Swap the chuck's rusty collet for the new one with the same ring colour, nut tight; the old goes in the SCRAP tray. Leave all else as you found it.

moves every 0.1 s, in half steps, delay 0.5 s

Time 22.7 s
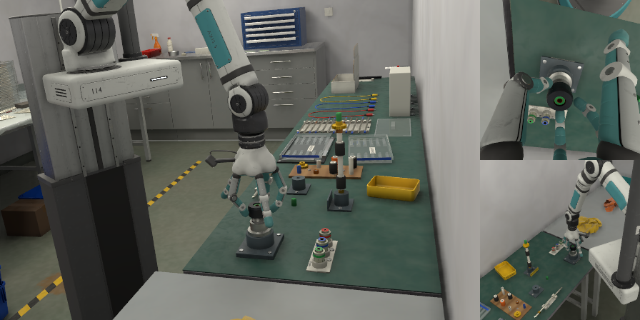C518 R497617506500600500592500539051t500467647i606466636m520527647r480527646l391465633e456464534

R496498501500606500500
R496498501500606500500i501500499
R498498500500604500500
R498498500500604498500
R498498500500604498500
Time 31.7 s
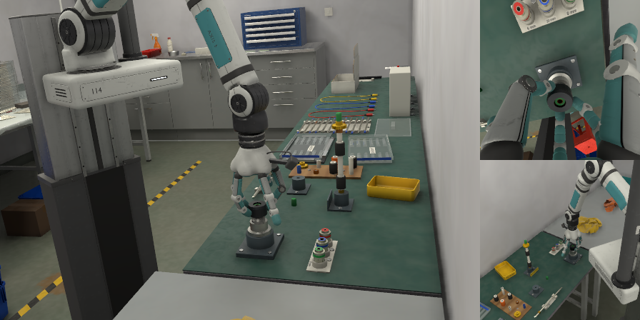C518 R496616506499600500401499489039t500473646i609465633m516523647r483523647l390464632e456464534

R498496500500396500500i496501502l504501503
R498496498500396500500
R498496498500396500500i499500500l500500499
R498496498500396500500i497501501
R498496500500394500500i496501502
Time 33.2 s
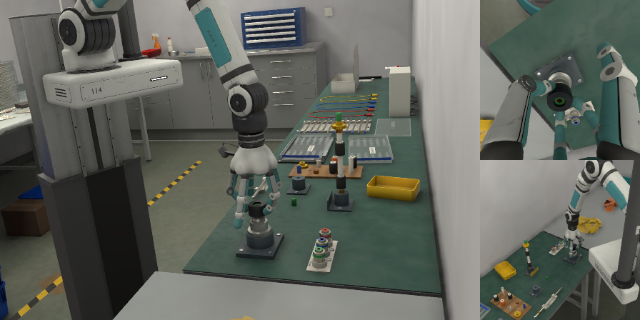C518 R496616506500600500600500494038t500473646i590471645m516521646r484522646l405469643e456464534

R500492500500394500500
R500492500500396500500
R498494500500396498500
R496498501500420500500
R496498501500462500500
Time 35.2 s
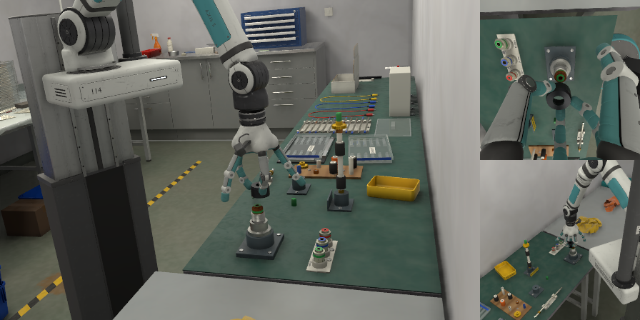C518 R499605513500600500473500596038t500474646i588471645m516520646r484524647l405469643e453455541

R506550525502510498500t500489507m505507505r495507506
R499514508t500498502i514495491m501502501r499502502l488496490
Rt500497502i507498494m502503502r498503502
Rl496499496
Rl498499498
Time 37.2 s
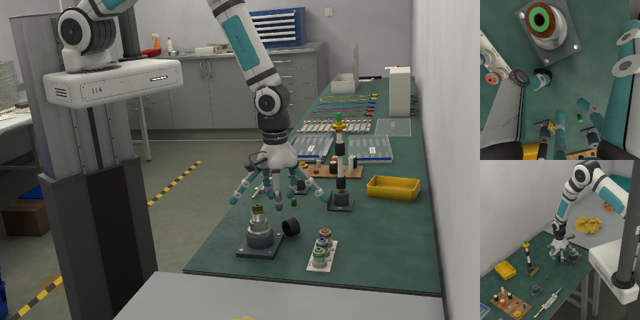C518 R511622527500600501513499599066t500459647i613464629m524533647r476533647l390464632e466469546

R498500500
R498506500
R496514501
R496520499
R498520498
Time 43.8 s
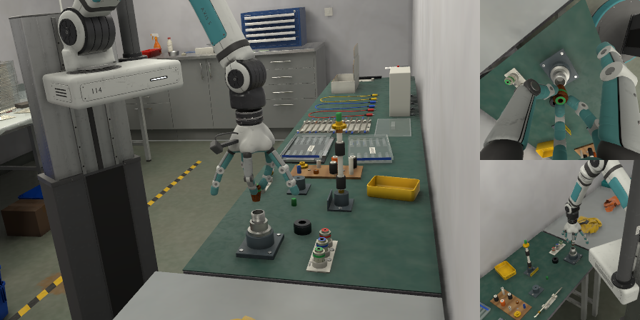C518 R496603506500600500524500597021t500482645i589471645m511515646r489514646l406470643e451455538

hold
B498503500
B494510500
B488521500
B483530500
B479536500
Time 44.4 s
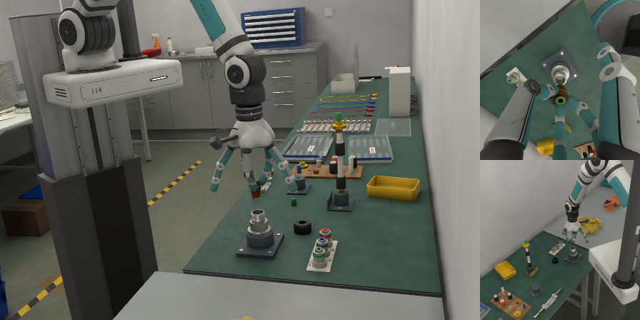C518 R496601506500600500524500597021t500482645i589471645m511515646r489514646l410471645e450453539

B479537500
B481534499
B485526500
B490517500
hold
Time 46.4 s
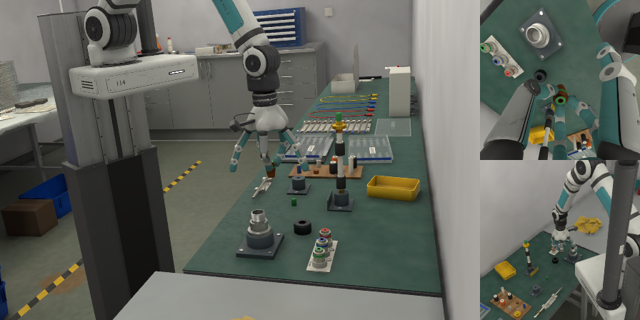C518 R508598533502600498526501596021t500482645i589471645m511515646r489514646l411471645e458453566

R558442519498526474500
R556446519500526474500
R556448519502526473500
R556452521506526475500
R556456523508526474500
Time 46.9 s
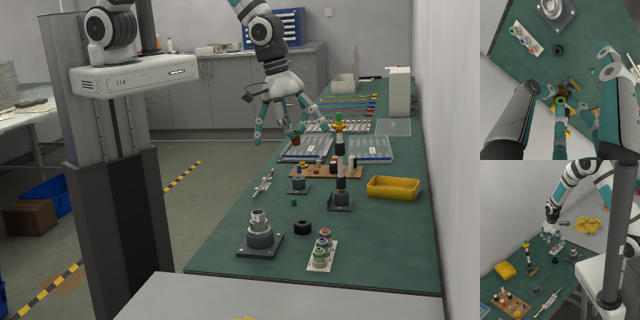C518 R525580537521597488545501589021t500482645i589471645m511515646r489514646l411471645e453443576

R560458523510526476500
R563462526513526478500
R565470528515526479500
R570476529515524479500m493491494
R570486531518524483500
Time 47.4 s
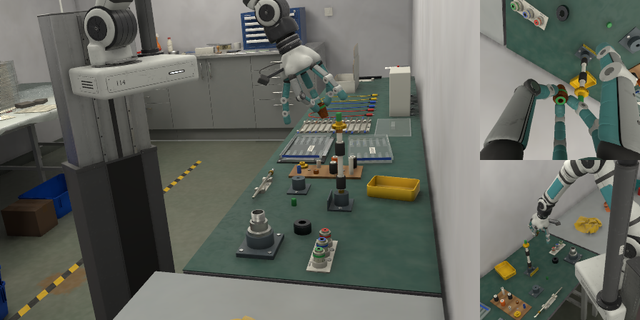C518 R542566543540590482564486575021t500482645i589471645m511515646r489514646l411471645e450438583

R570496535520526485500
R570508535522526486500
R569522536525526490500
R564536534525526494500
R558546533524526496500
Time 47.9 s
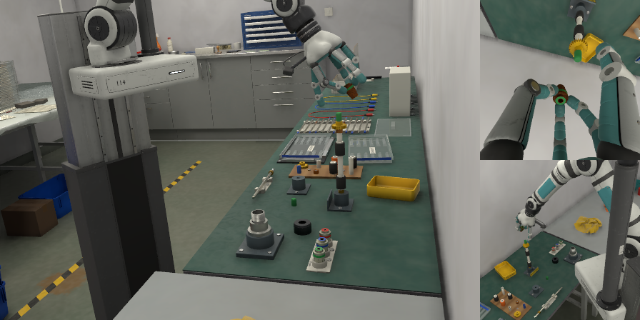C518 R561558550553583482576464555021t500482645i589471645m511515646r489514646l411471645e453439586

R551556530524528498500
R543564528522528500500
R536570525523528502500
R532576521521528507500
R527580518522528509500
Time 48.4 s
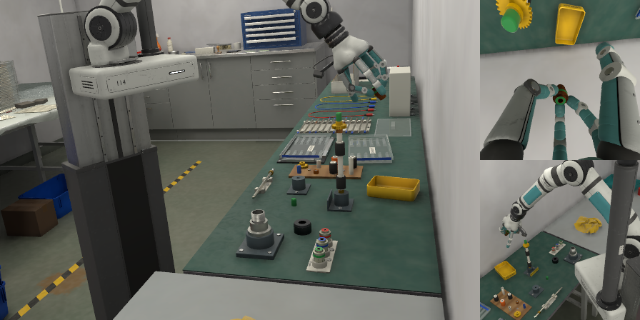C518 R581565560555582486582449524021t500482645i589471645m511515646r489514646l411471645e465449588

R521586517520526509500
R516592514518526511500
R512596510516528514500
R507592505514524512500
R503582504511520508500
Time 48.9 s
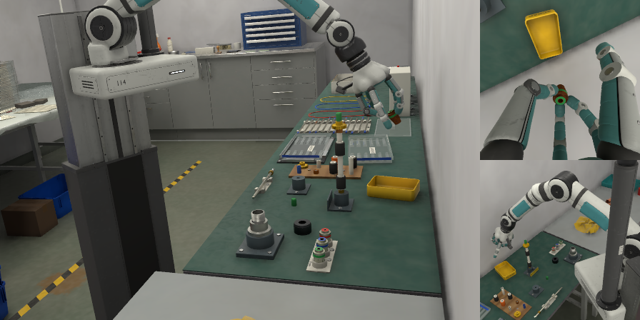C518 R592585567548587490586451490021t500482645i589471645m511515646r489514646l411471645e479468589

R500560502507512505500
R498538500502506502500
R496516501
R496502501
R498496500500500500500
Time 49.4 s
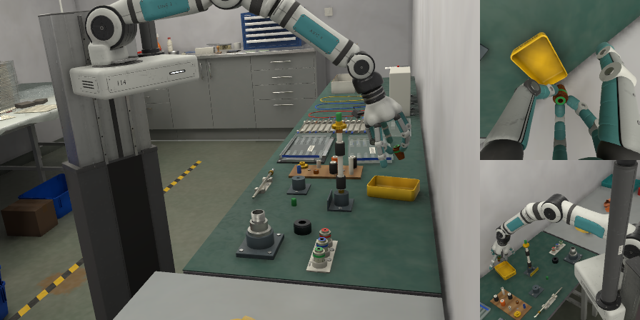C518 R596611570536593494585465462021t500482645i589471645m511515646r489514646l411471645e489494589

hold
hold
R494514499
R491532497
R491544497
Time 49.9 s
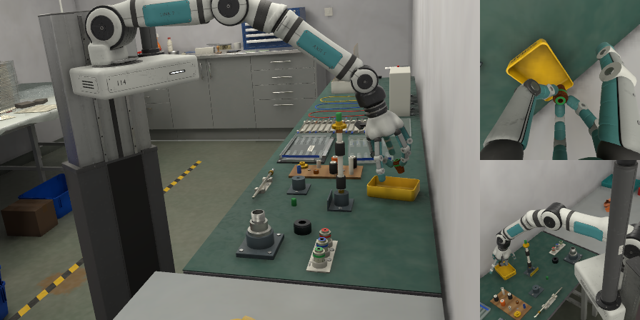C518 R597619570534594494584467457021t500482645i589471645m511515646r489514646l411471645e490504589

R494546499
R494540499
R496528499
R498512500
R496502501
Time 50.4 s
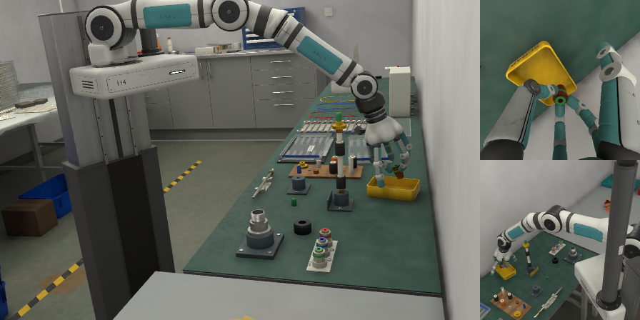C518 R596624569533594494584467457021t500482645i589471645m511515646r489514646l411471645e490508588

hold
hold
R496496501500498500500t501508496m495493496r504496497
R496496501500494500500t500503499m498498499r501499499
R496494499500492500500t500499500m500501500r500501500
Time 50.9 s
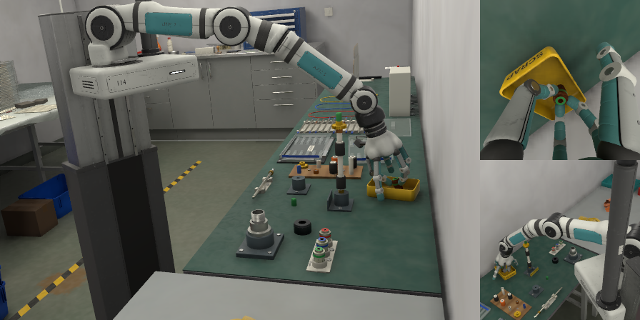C518 R596633569534594494584467457021t500482645i589471645m511515646r489514646l411471645e490517588

R496490499500492500500
R498472500498496498500t500499500m501500500r500501500
R498448500m501500500r499501500
R497420492497506494500t500496500i507498497m502503500r497503500l493498496
R497402480498512490500t500494500i513496492m504505500r496506500l487496492
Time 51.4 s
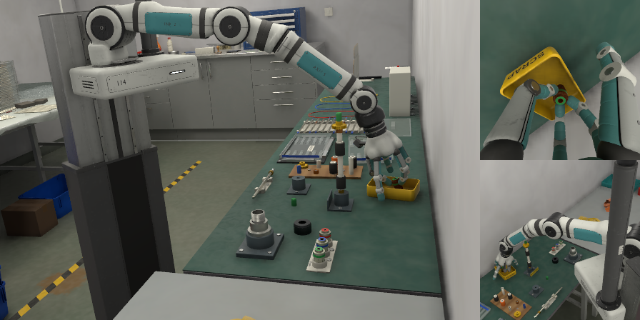C518 R596633569534594495585467460022t500481646i589471645m511516646r489515646l411471645e490517588

R498400464502514486500t500494501i514496491r496505501l487496492
R496406450501518484500i513496491m503504501l487496491
R493416434501520484500i511497492l490496493
R490424425501520484500t500499500i508497493r499501500l492497494
R482438416502522486500l494498495
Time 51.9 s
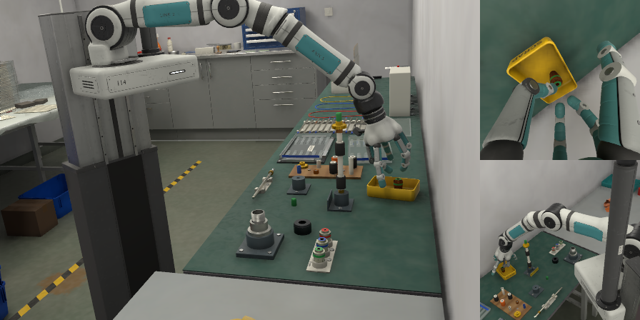C518 R596620568537593493584464460028t500478646i593470644m513518646r487517646l408470644e490505588

R476446411502522488500i503499497
R469458408502522489500
R462466405501522492500
R453478406501522496500
R447484409502520500500
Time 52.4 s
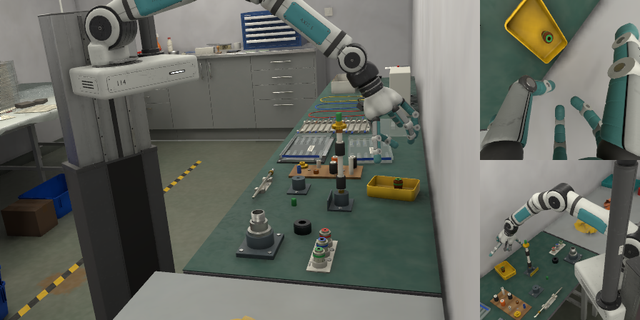C518 R595596551549586487569452446038t500473647i610464631m516522647r484522647l390464632e485484582

R439494413503516504500
R436502415503514508500
R430508418504514512500
R427514423506512513500
R424520429507510517500
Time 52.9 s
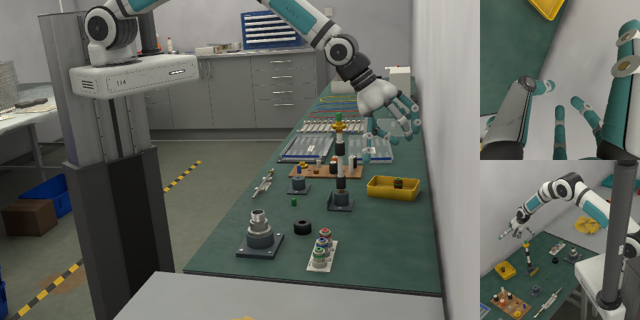C518 R586588525551583478553449432039t500473647i612464629m516522647r484522646l388464630e478475573

R420526434509508521500
R419532438510506523500
R418538442512506524500
R419542448514504524500
R417546452516502524500
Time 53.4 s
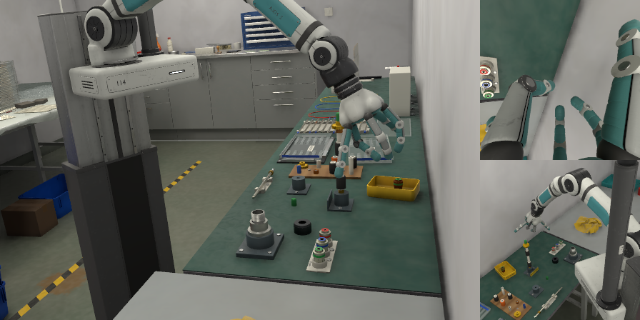C518 R567590502540588476548457423039t500473647i612464629m516522647r484522646l388464630e472474562

R418554458516502524500
R423560464516502522500
R437566474515500518500
R450566482512500514500
R470554491508500509500
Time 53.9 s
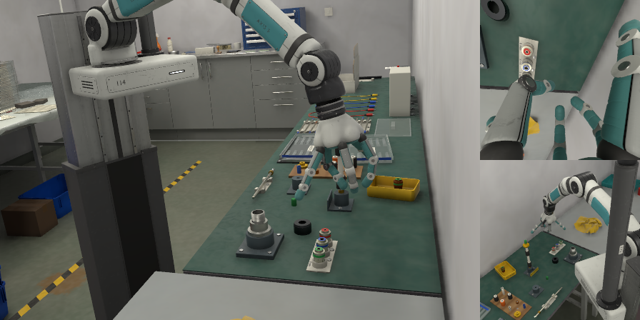C518 R545601487519597485551478417039t500473647i612464629m516522647r484522646l388464630e468482551

R487536496505498503500
R496516501
R498504502500500500500
hold
hold
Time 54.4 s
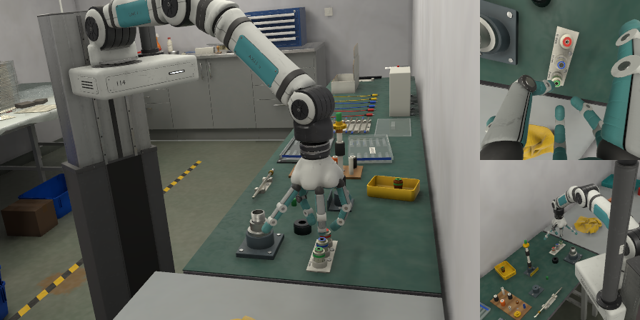C518 R528619479501600499553498415039t500473647i612464629m516522647r484522646l388464630e466500542

R496510501498500500500t500502500m499498500r501499500
R496524503t500503499m498498499r502498499
R496534503t500506498i497501503m496495498r504495498l502501502
R496536503500498500500t500501500i501500500m499499500r501500500l500500499
R496530503t500499501r500501501
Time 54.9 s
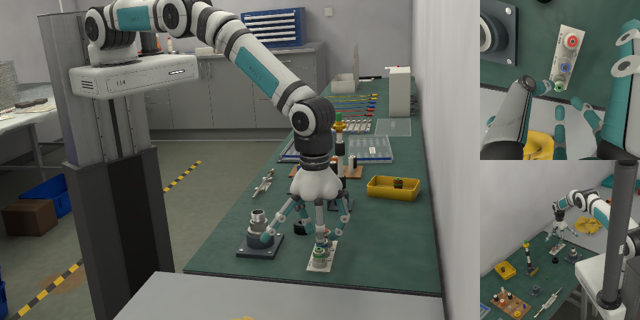C518 R527622479500600500554500416039t500473647i612464629m516522647r484522646l388464630e465507541

R498520500m501502501
R498508500
Rt500499500l500500501
R496498501
Rt500502500m499498500r501498500l500500501
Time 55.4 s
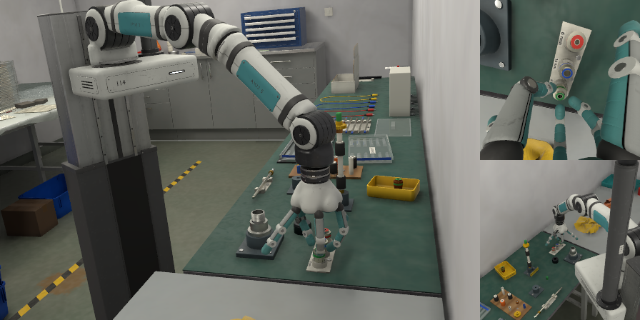C518 R527630479500600500554500416032t500477646i613464629m514519646r486520646l389464631e466513541

Rt500506500m497495500r503496500
Rt500509500m495493500r505493500
Rt500505500m497496500r503496500
Rt500505500m496495500r503495500
Rt500503498i501499499m498497498r502497498
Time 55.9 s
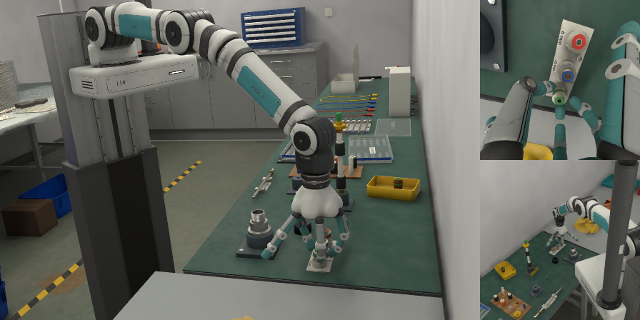C518 R527633479500600500554500416035t500475646i611464631m515521647r485521647l387464629e466516541

Rt500508495i499500501m495493495r505493495l501500501
Rt500513492i495501504m493490493r507490493l504501504
Ri493502506l507502506
Ri494502505l507502506
Ri494502505l507502505
Ri494502505l505502504
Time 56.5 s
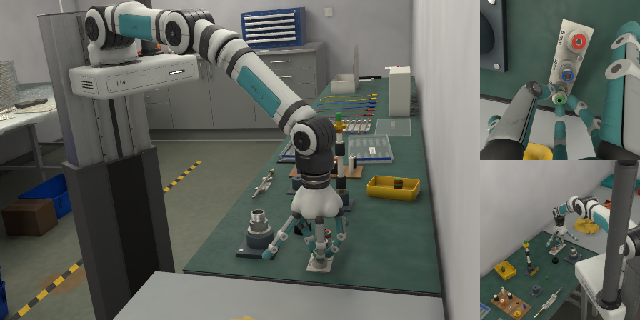C518 R527632479500600500554500416022t500481647i611464631m511515648r489516648l389464631e466516541

hold
R496494501l504501502
R496480501l502500501
R496460501
R489434506500490498500l504501502
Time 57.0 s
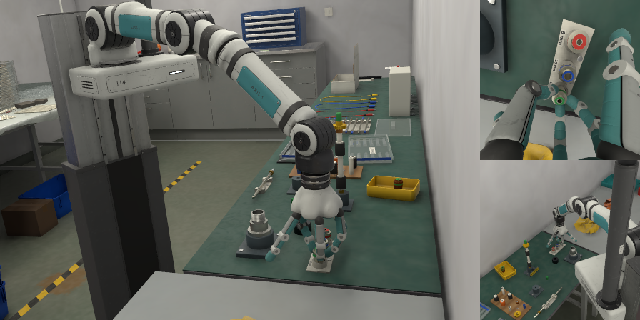C518 R527633479500600500554500416021t500482646i604466637m511514647r489515646l397466638e466516541

R478416516502480500500
R468412525500472500500
R459420533500466500500l504502502
R453432536500464502500
R449442538502464502500l504502502
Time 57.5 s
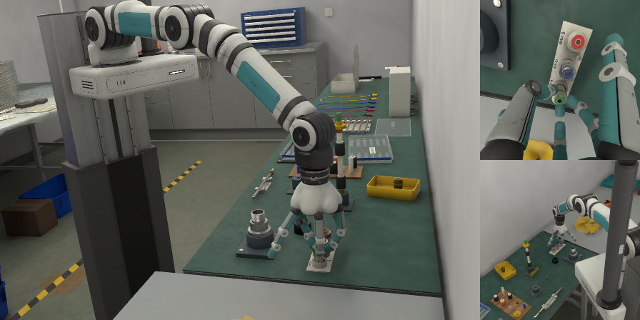C518 R527629479500600500554500416021t500482646i600467640m511514647r489515646l401468640e466512541

R446452543502464500500
R443460546500464500500
R437474551500464502500
R436490555500464502500
R442514554502468502500
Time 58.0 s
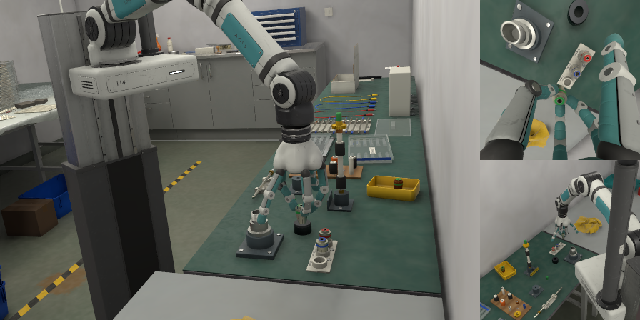C518 R518608486500600499575499434021t500482646i600467640m511514646r489515646l407470644e462482544

R453534546502476500500
R470540527500484500500
R485534510500492502500
R496518503
R498504500500500500500
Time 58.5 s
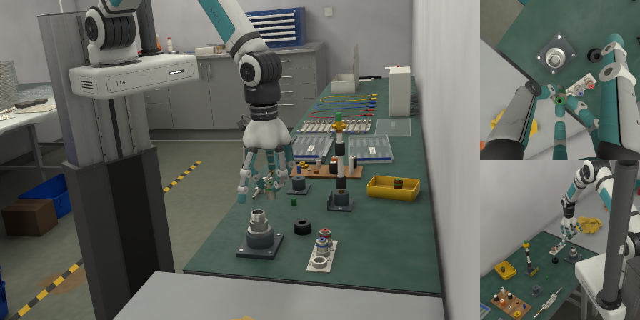C518 R503600499500600499593499463021t500482646i600467640m511514647r489515646l410471645e454462550

hold
hold
R498508500500500498500
R500518500
R498524500
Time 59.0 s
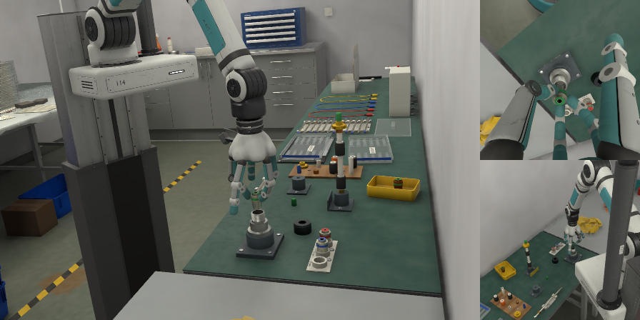C518 R496608506500600500597501476021t500482646i600467640m511514647r489515646l410471645e455463550

R498522498500498500500
R498522500
R498520500
R498512500
hold
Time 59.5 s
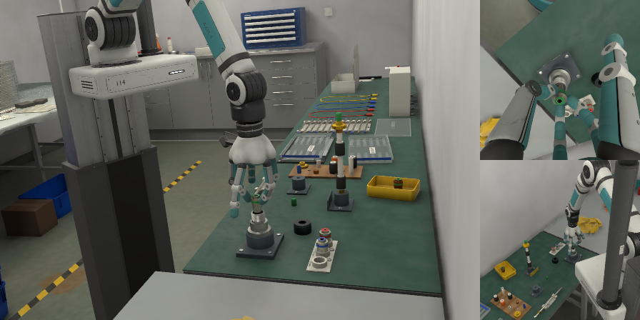C518 R496611506500600500597500476021t500482646i600467640m511514647r489515646l410471645e455465549

hold
R498498500500504498500t500509495m495494496r504493496l501500500
R498496500500508498500t500503499m498498499r501498499
R498496500500508500500t500499500m500501500r500501500l499500500
R498492500500506500500l499500500
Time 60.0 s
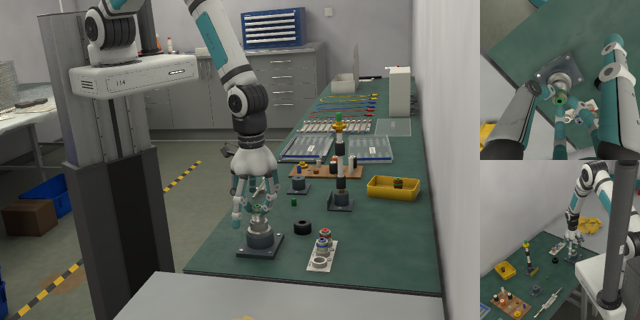C518 R496616506500600500597500477020t500482646i600467640m511514646r489515646l410471645e457469547

R498474500m501501500r500501500
R505456505500498500500t500500499r499501500
R528448520500488500500t500497500i501500499m502503500r498502500l499500499
R554452536500476500500t500493500i507498495m504506500r496505500l489496493
R570478543500468500500t500490500i508498494m506508500r494508500l487495492
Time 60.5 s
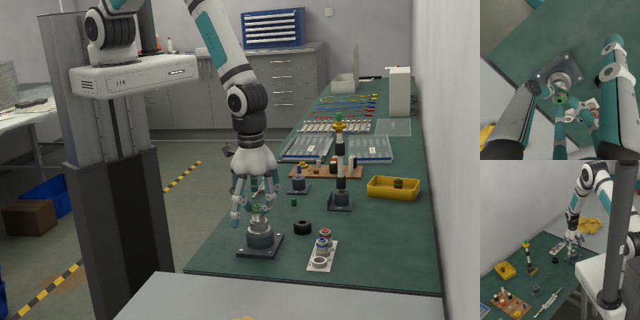C518 R496616506500600500596500472023t500480647i600467640m512515647r489516647l410471645e457469547

R574510545500466500500t500489500i508497493m507509500r493509500l487495492
R569538542500466500500t500489500i507498494m507510500r493510500l489496492
R561554537500466498500t500492500i506498495r495507500l491497492
R545564529500470498500l493498494
R532564521500478498500
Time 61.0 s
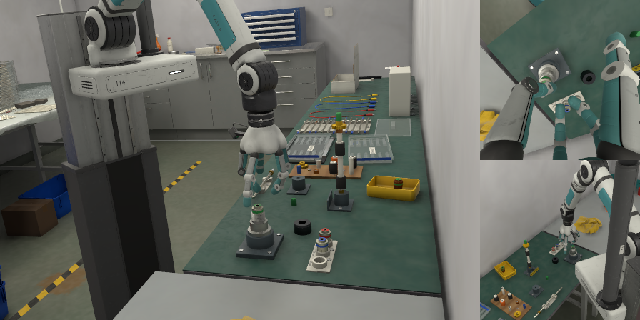C518 R505605511501600500599499484032t500476646i603466637m514519647r486519646l404469641e457462553

R516552512500486500500i501500499r499501500
R505534505
R498516502500498498500
Ri502499498
hold
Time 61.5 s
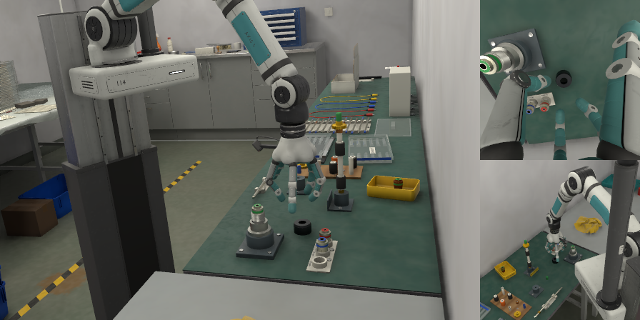C518 R522619521500600500599500514059t500462646i612464630m522530647r478530646l388464630e469474557

hold
R498514498t500501500m499499500r501499500
R496530499t500500501r500499500
R496542501t500504499i499500501m497496499r502496499l501500501
R496544501502500500500t500501500i499500500m499499500r500499500l500500499
